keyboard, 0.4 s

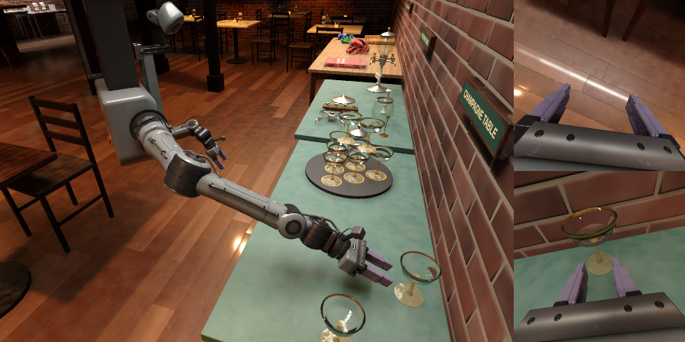R 325 647 532, 87 39 -31, -34 1 -94, 42. L -216 920 1580, 49 87 -1, -7 2 -100, 94. Base. Camera 1450, -1 53 85, 100 1 0

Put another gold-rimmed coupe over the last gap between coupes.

R> d12 f5 s3
